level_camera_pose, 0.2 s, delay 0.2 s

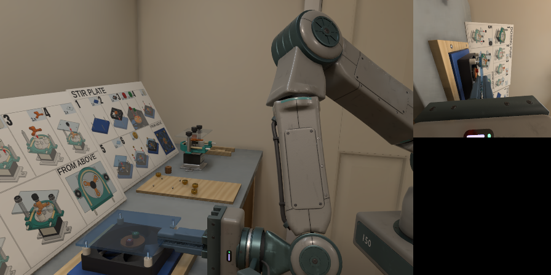R -59 276 486, -96 2 27, -2 -100 0, 3. Base. Camera 341, 0 22 98, 100 -2 0
R485569371404502527498400500003 B500500500

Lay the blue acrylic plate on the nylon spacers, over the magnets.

R485570371404502527498400500000
